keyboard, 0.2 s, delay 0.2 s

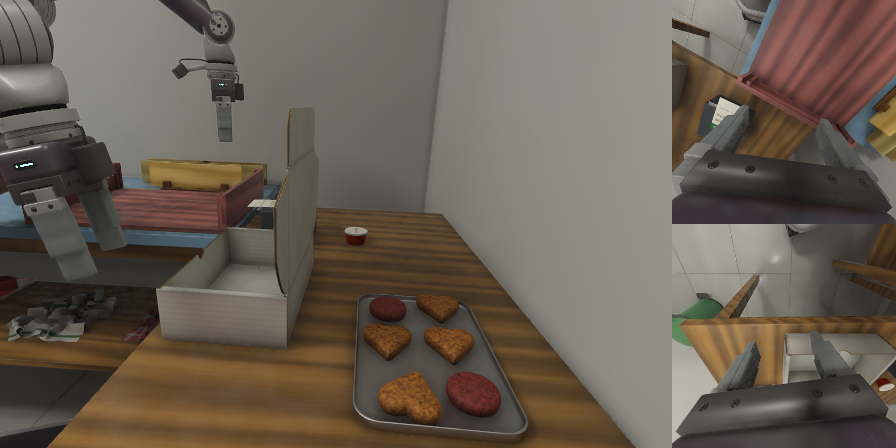R -264 167 387, 22 98 4, -15 0 99, 71. L -259 73 889, 0 100 0, -31 0 95, 94. Base. Camera 284, 1 30 95, 100 -4 0

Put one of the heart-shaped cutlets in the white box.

R> f1 s1 L> d1 B 24 -54 0.8
